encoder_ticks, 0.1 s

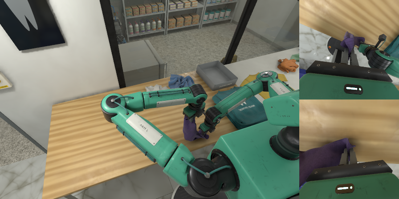R joints 80 27 -113 121 -112 69 -93, 387 -55 33, -2 5 -100, 23 -97 -6, 6. L joints 100 35 -93 132 97 -82 114, 388 80 266, 1 -8 -100, 29 -95 8, 7. Torso joints 675. Base. Camera -24 441 990, 64 -19 -74, -30 -95 -2
2961,2353,762,3427,773,2830,985,6,3189,2450,990,3552,3151,1111,3339,7,675,0,0,2048

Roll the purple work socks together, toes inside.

2977,2359,777,3437,794,2851,1017,7,3182,2479,980,3533,3144,1099,3279,7,675,0,0,2048
